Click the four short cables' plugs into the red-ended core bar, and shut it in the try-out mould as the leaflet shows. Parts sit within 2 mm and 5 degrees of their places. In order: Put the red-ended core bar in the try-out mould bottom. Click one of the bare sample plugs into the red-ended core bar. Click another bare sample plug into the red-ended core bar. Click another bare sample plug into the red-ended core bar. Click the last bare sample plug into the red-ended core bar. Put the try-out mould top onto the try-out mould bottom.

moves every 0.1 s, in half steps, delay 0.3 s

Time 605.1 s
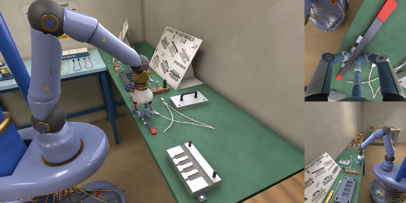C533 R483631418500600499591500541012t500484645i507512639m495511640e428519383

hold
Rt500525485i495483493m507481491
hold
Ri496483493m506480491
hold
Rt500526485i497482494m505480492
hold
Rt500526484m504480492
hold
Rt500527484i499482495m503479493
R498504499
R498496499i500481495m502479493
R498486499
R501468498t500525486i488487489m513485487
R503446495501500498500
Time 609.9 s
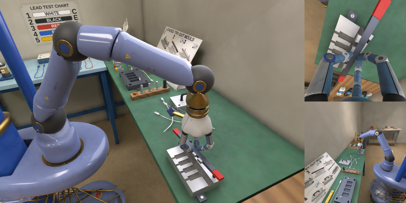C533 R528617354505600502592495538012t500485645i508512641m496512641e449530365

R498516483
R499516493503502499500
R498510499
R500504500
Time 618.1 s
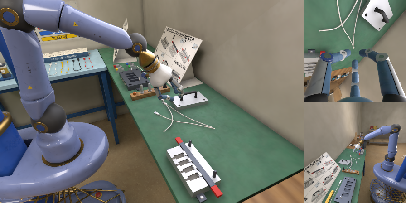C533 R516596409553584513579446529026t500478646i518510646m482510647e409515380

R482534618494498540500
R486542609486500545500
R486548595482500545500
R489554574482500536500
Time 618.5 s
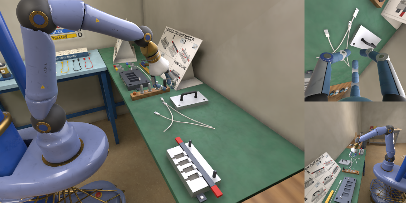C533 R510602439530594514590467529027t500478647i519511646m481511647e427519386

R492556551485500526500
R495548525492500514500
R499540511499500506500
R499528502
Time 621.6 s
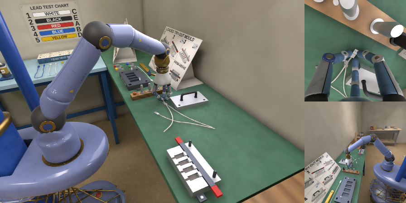C533 R506630456501600500595499532014t500482647i510507647m487508647e453537402

Rt500511496i487492491m513492493
R500500500t500516492i481488485m520488487
R500500500t500517491i481487485m518489487
Rt500514493i483488487m516490489
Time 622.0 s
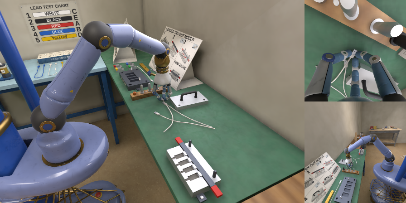C533 R506630455501600500595499532011t500482647i507505647m488507647e453536402

Rt500509497i488490491m511493493
R500502500t500503499i493493495m506495496
Rt500501501i496494497m503496498
hold
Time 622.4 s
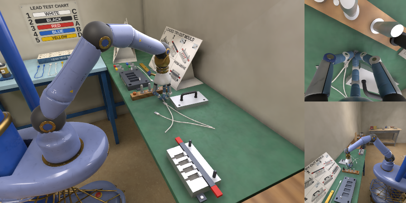C533 R506630455501600500595500532003t500487644i504505646m493506645e453537402

hold
hold
Rt500504498
hold
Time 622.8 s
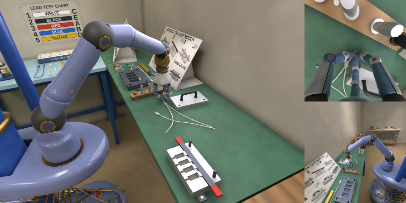C533 R506630455501600500595500532005t500485646i504505646m492505645e453537402

hold
R500502500
R500500500
hold
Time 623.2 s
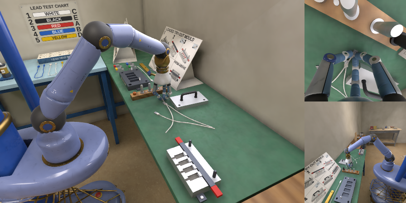C533 R506630455501600500595500532005t500485646i504505646m492505645e453537402

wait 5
Rt500503499i497496497m503498498
Rt500499500i504500499m497501500
Rt500495500i512504500m491504501
Rt500494501i514506501m489505502
Rt500494501i513506502
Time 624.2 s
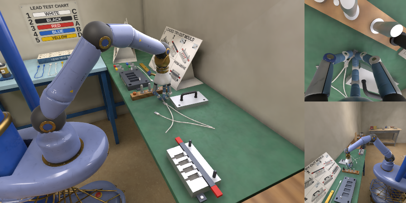C533 R506630455500600500595500532005t500485646i504505646m492505645e453537402

Rt500497501i507503501
Rt500499500i502501500m498501500
hold
R500496500
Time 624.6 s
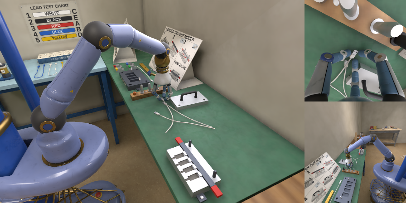C533 R506630455500600500595500532024t500479647i517510646m483510647e453537402

R498492499
R498486499
R501480498
R501484498
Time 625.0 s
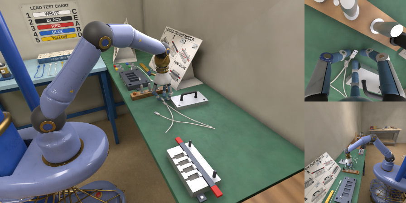C533 R506629455500600500595500532028t500478647i519511647m481511647e453536402

R500492500
hold
hold
hold
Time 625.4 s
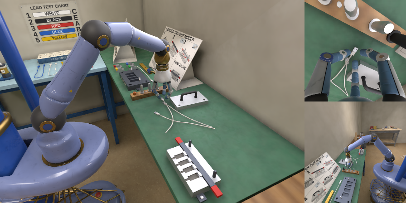C533 R506626455501600500595500532028t500478647i519511646m481511647e452535401

R501498498503504490500
R504494497508508477500
R504490497515514465500
R506490497520518456500
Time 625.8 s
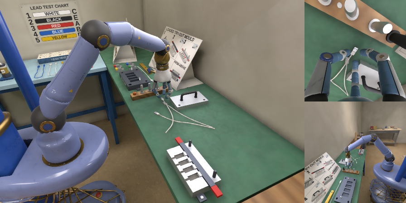C533 R506626455501600500595499532028t500478647i519511646m481511647e452535401

R505494496518516460500
R501500498514510471500
R500506500509506484500
R500510500
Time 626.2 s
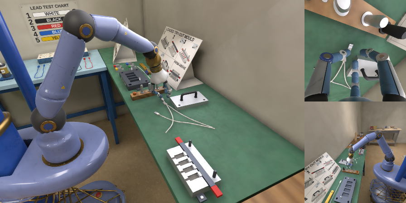C533 R508625455532594510593467518028t500478647i519511646m481511647e438526398

R501510498
R501508498
R500504500
hold
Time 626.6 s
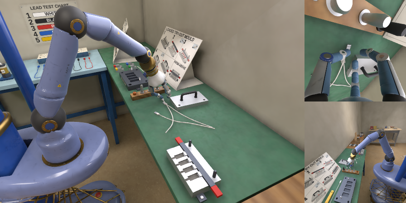C533 R509626455538591513591460514028t500478647i519511646m481511647e436525399

hold
hold
hold
R498500499
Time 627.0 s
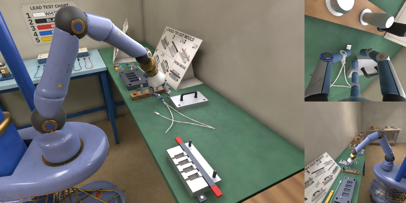C533 R509627455538591513591460514027t500479646i519511646m481511647e436525399

R497502498
R492502498t500498501
R488500498
R484500496
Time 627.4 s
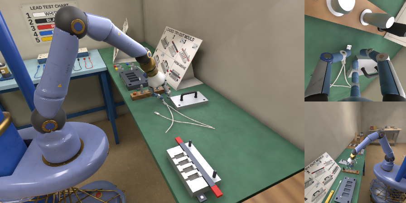C533 R508627455538591513591460514027t500479646i519511646m481511647e436525399

R484500496t500497501
R484500496t500499500
R483502497t500501500
R488502498
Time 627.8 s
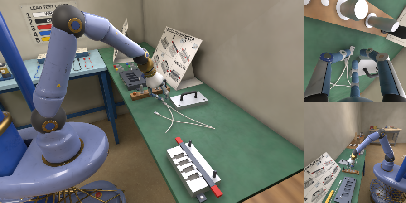C533 R505627454539591513591460514028t500477647i519511646m481511647e433524398

R490502497
hold
hold
hold
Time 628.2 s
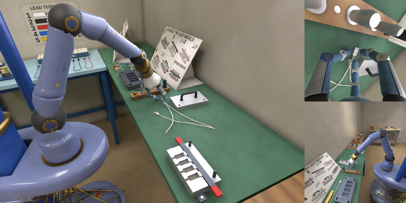C533 R503627453539591513591460514028t500478647i519511646m481511647e432523398

hold
hold
hold
hold
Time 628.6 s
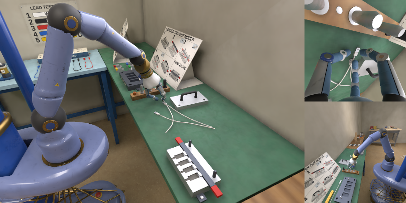C533 R502628453538591513591460514028t500478647i519511646m481511647e432523398

hold
hold
hold
R500492500t500504500i497498500m503499500
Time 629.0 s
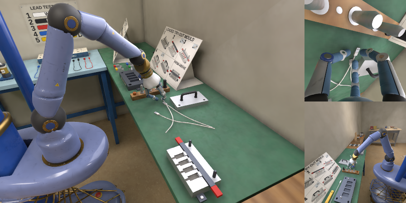C533 R502628453538591513591460514028t500478647i519511646m481511647e432523398

R500484500500502500500t500510500i493496500m508496500
R503482502507514499500t500506500i491495500m509495500
R508486502513528501500t500506500i496497500m505497500
R512494502520542502500t500502499i498499499
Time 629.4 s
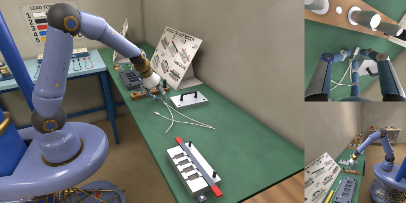C533 R502626453538591512591460514025t500480647i518510647m482510647e431523398

R514502503524550502500t500508497i493496496m507496496
R514504503525554500500t500502500i498499500m502499500
R514504503527554501500t500504498i495497498m506496497
R513504505528552499500t500508496i489494494m512493493
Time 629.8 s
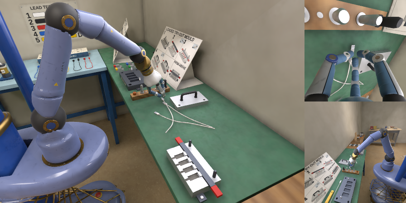C533 R504624454541590513591461487010t500487647i511507646m488507647e430522398

R514506503528550499500t500498501i501501501m499501501
R511508501522540501500t500497502m497502502
R508510502516528500500i503502502
R503514502509516500500
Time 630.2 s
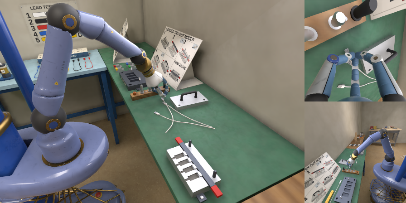C533 R508626455546588513574470441000t500492645i507504644m494503645e429523403

R500516500
R501514498
R500508500
R500504500
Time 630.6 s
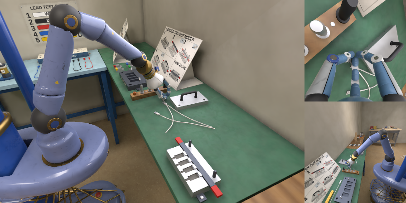C533 R509628455548587514566475429005t500489647i509505646m491505646e429524405

R500502500
hold
hold
hold
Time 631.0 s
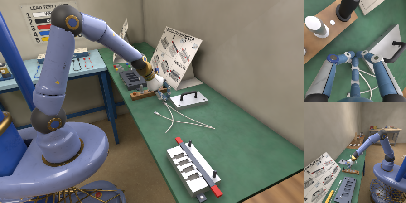C533 R509630455548587514566475429005t500490646i509506646m491505646e430525406

hold
R497500498t500498500
R492500498
R486500497t500498501
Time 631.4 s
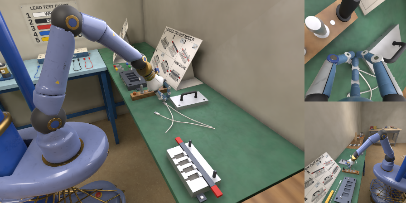C533 R509630455548587514566475429005t500490646i509506646m491505646e430525406

R479500493
R474500493
R474502493
R481500494
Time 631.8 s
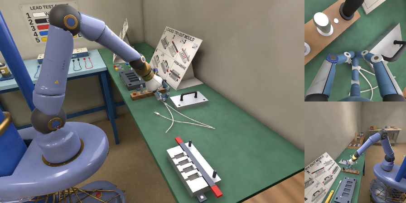C533 R506630454548587514566475429006t500489646i509506646m491505646e427524406

R487500495
R494502499
hold
hold
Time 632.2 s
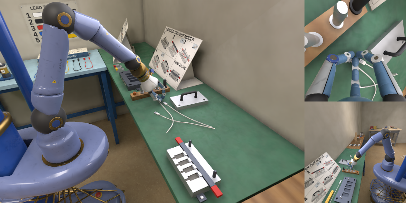C533 R502630453548587514566475429005t500489647i509506646m491505646e425523405

R502494501t500496501i502501500m498501500
R502488501t500489501i507504500m492504500
R506480501495494502500t500488500i509505500m490506500
R506476501491486504500t500492499
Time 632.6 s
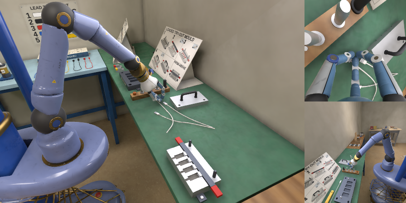C533 R502630453548587514566475429005t500489646i509506646m491506646e424522405

R504480500483472509500t500497499
R500486500477460512500
R500492500472452517500m499500500
R498494499471448518500
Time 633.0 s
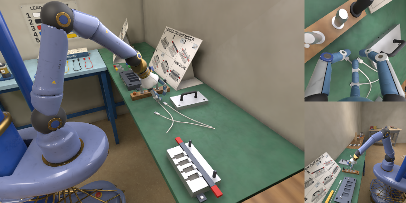C533 R502625453543589512574472439027t500477646i518510646m482511646e426522401

R498494499475444520500
R497496501478444520500
R497496501479442521500
R497496501481442522500
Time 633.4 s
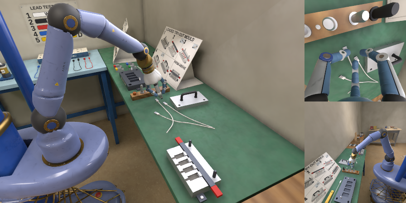C533 R502624453529595508592474472028t500478646i519511646m481511646e431523400

R498498499486444522500
R498498499488448521500
R498498499493462517500
R500498500496476511500
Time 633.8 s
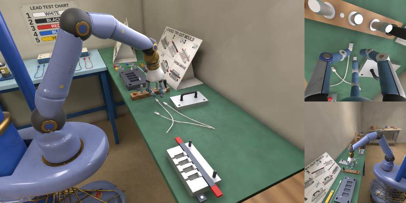C533 R500623453510600503597490522028t500478646i519511646m481511646e441528399

R500500500497488505500
R500500500499496502500
hold
hold
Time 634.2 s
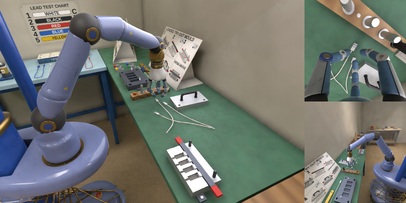C533 R500622453500600500591500542028t500478646i519511646m481511646e445530400

R497512501
R495524502
R496530500501498498500
R497530501
R500524500
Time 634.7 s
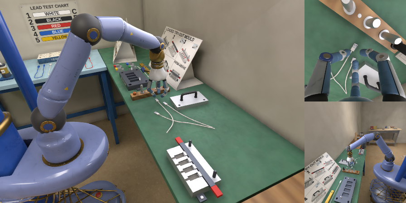C533 R499624453500600500591500542028t500478646i519511646m481511646e446531400

R500516500
R498508499
Ri499500500m501500500
Rt500503499i495497498m505497498
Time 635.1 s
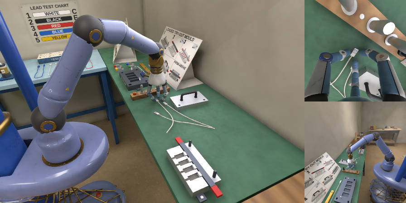C533 R499630453501600500590499543028t500478646i519511646m481511646e447532401

Rt500506498i491494496m510495496
Rt500510496i486492493m514492493
R502500501t500513494i484490490m516490490
Rt500510496i489493494m511493494
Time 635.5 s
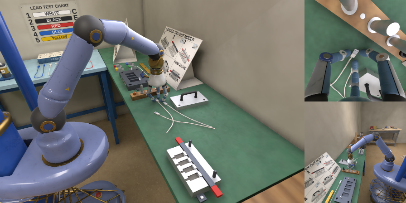C533 R499630453501600500590499543026t500478646i517510646m482511646e447532401

R502500501i495495497m507495496
R500504500i494495497m508495496
R500504500t500508497i493495496m509495495
R500502500i492494495m510494494
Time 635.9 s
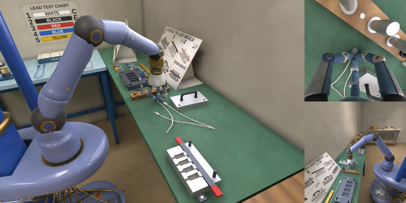C533 R499630453501600500590499543004t500487642i506504640m492505641e447532401

Rt500508496i491493494m511494493
hold
hold
R500502500
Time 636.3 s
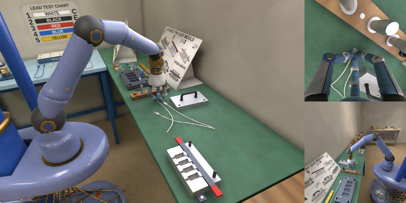C533 R499630453501600500590499543003t500487643i505505641m492505642e447532401

hold
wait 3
R500500500
hold
Rt500506497i495495496m508495495
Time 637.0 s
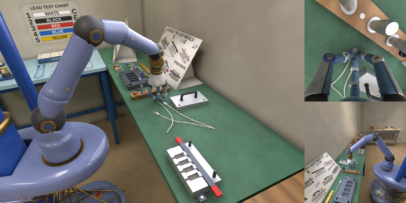C533 R499630453501600500590499543003t500487643i505505641m492505642e447532401

Rt500504498i498497498m505497497
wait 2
R500496500
R500490500
R500484500
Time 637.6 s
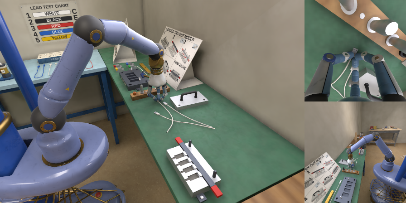C533 R499630453501600500590499543003t500487643i505505641m492505642e447532401

R500480500
R500482500
R501486498
R501492498
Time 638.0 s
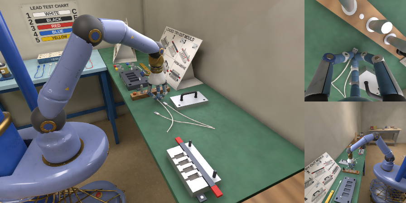C533 R499628453501600500590499543003t500487643i505504641m492504642e446531401

hold
hold
R500492500
R500482500
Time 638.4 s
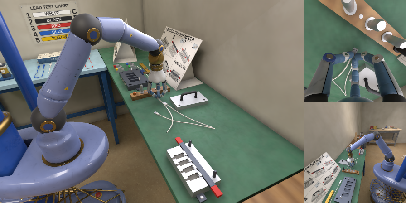C533 R499625453501600500590499543003t500487643i505504641m492504642e446531400

R500464500t500504498
R499446497502502497500
R499424490509504489500
R500406484515506481500
R499394472519510474500
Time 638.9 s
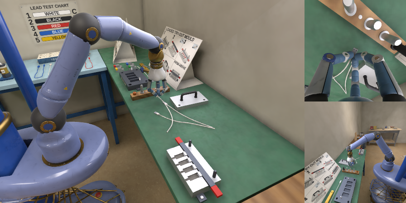C533 R499621453501600500590499543003t500487643i505504641m492504642e444530399

R502392460521516470500
R503398440520526472500
R507408422520534477500
R510418407520542481500i496497497m506497496
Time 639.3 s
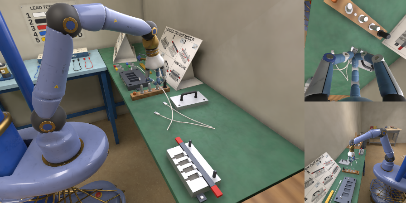C533 R500599449518598512591479536003t500487643i505504641m492504642e425519389

R511426398519546483500t500506497i494495496m508496495
R513430393518548485500t500508496i493494495m510495494
R514436391518548487500t500509495i492494494m511494493
R517448391519548490500
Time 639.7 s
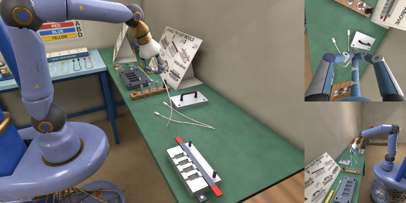C533 R502581434536591519592461511003t500487643i505504641m492504642e409515382

R522460386518550492500
R528478383514550496500
R534490381513550498500
R535498380513550498500
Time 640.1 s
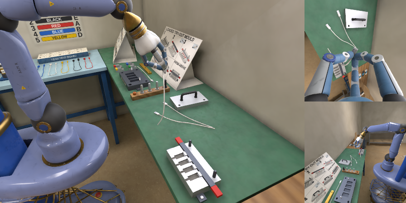C533 R505567410552584516584454471003t500487643i505504641m492504642e395515379

R532502376512550500500
R525508377510548503500
R518514377509544505500
R510520375509540509500
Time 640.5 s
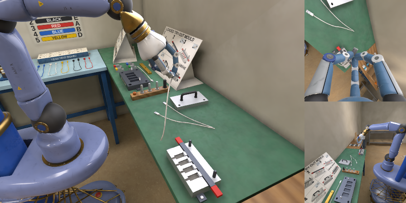C533 R512564384557582505566458438003t500487643i505504641m492504642e395515379

R505524375508536514500
R503532383506532517500
R502540394507530520500
R504556418509524525500
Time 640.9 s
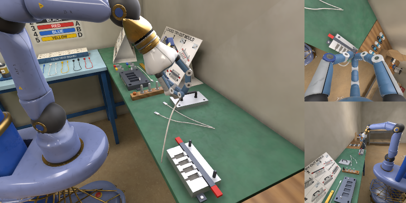C533 R516567357553584493543466416003t500487643i504504641m492504642e404515377

R506574444510516531500
R511592472513508535500t500506496i495496496m508496495
R515606490516502537500t500504498i498498499m505498497
R514612499516500537500
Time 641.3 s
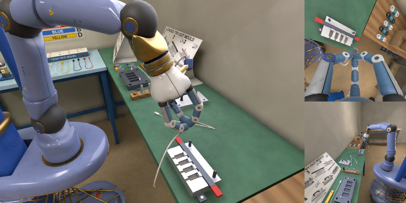C533 R517578333534594490528480406002t500487643i504504641m492503642e423518371

R514608503516500534500
R515596506515500527500
R518582505510500519500
R515560506506498510500
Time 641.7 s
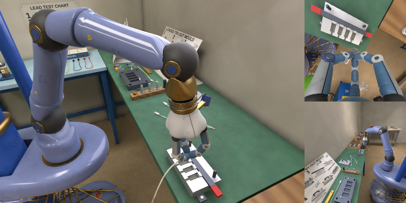C533 R519601331507600501529499404003t500487643i505504641m492503642e444528364

R514544508
R509528505500500500500
R507516504
R503506502
